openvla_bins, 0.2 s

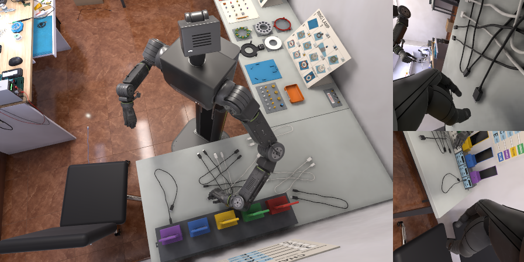R -367 -37 1245, -37 54 76, 49 80 -33, 15, tips 13 20 104, 13 59 105, 5 36 62, -9 33 55, -18 33 50. L 87 368 1222, -50 58 64, 50 80 -33, 15, tips 13 -20 104, 13 -59 106, 5 -37 62, -8 -34 56, -18 -33 50. Base. Camera 2103, -1 -38 -93

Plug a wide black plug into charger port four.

128 128 128 128 128 128 49 128 128 128 128 128 128 128 128 128 128 128 128 128 128 128 127 125 127 129 130 128 49 128 128 128 128 128 128 128 128 128 128 128 128 128 128 128 128 128 128
